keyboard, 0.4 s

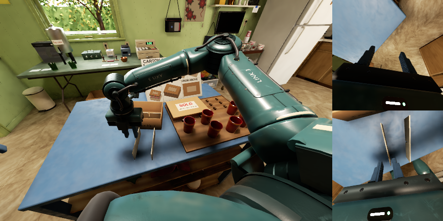R -138 356 275, 0 100 1, 100 0 -1, 26. L -480 276 137, -12 96 24, -75 7 -66, 68. Base. Head -27 40. Camera 474, 0 65 76, 100 0 0

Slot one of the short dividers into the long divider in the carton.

R> f15 w1
